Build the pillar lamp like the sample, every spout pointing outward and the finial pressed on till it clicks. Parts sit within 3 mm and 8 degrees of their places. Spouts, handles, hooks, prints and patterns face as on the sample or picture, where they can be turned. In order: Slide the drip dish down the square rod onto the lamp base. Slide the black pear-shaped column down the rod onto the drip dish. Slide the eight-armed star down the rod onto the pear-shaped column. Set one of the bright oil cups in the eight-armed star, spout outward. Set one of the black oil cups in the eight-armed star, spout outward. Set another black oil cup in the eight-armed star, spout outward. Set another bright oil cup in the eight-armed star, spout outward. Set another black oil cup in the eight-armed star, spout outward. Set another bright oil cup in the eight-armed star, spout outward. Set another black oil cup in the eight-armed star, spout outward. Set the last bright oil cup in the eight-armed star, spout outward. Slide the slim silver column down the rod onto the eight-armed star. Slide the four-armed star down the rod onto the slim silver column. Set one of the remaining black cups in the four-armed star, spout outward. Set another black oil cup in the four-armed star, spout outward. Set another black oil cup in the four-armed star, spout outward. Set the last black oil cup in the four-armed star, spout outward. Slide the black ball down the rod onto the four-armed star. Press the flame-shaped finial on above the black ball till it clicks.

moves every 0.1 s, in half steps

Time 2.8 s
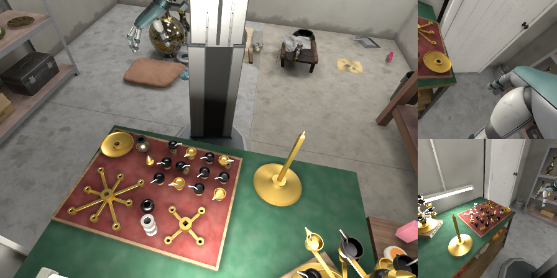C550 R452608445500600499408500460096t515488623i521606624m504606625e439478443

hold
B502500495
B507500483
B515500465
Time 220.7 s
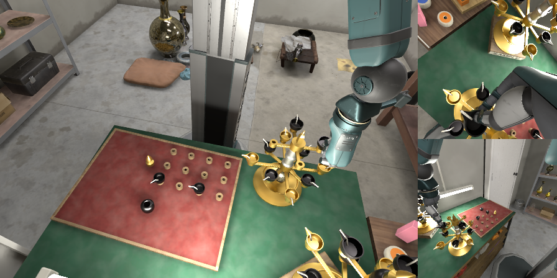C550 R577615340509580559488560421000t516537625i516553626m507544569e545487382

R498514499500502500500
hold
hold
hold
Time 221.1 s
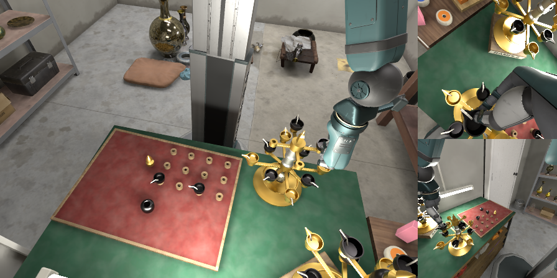C550 R577617339509580559487560421000t516537625i516553626m507544569e545489381

Rt500502499
Rt500499500
Rt500498500i500502501
Rt500496500i499505501
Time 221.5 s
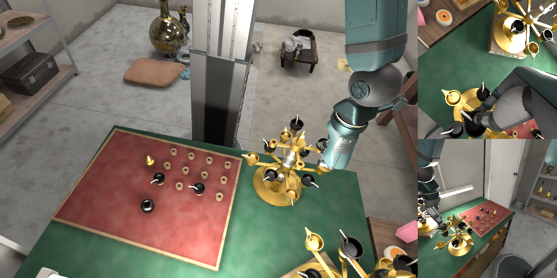C550 R577617339510580559487560421000t516535625i517552626m507544569e545489381

Rt500493499i498512500m500500501
Ri499509499m500500503
Rt499496499i499505499m500500504
R498500499t499502500i500501500m500500502
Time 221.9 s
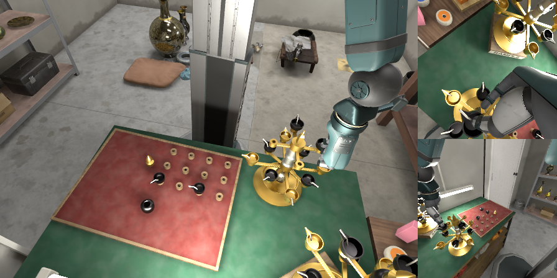C550 R577617340510580559487560421009t516529624i515561625m507544572e545489381

R498492499m500500502
R500478500
R494458498
R484440497500496500500t500501500
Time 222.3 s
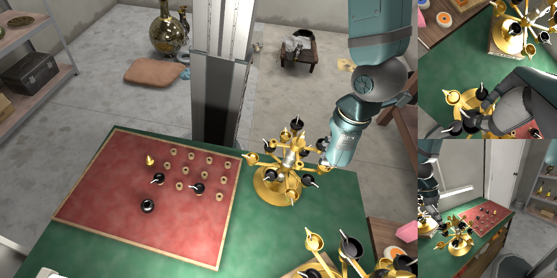C550 R576613339510580559487560421006t515532624i515561626m507544574e545485382

R457434490500490500500
R423438486500482500500
R395468481502476501500
R385512480502472501500
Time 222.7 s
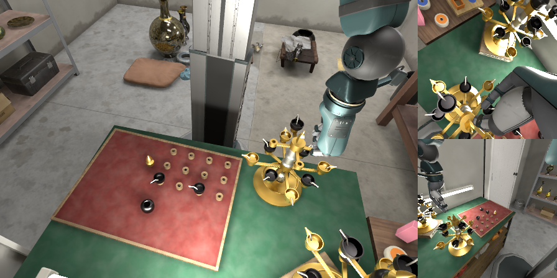C550 R562601337503580560496560420005t515532624i515561626m507544574e536474381

R386552483502474501500
R389574486500474500500
R395582487500476500500
R398584491500476500500
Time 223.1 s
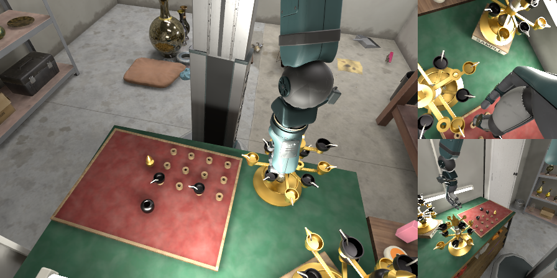C550 R539614333492580560511560421005t515532624i515561626m507544574e525483374

R399588493500478500500
R403590496498478499500
R404592499498478499500
R406592497498478499500
